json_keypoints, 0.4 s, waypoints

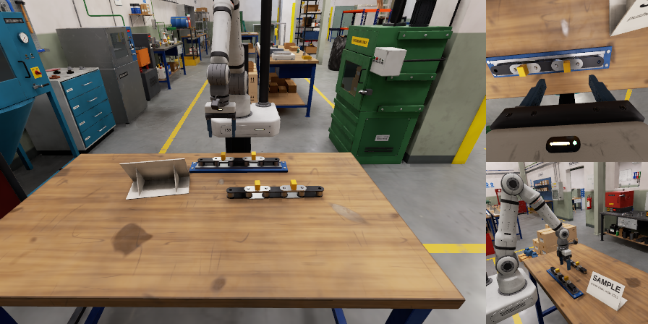R 394 -50 162, -1 0 -100, -2 -100 0, 80. Base. Camera 1267 34 551, -86 0 -51, 0 100 -1
{"arm": {"points": [394.2, -49.7, 281.8, 394.3, -0.1, 161.6, 392.7, -100.2, 162.0]}, "base": [0.0, 0.0, 0.000]}

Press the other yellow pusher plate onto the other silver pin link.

{"done": true}
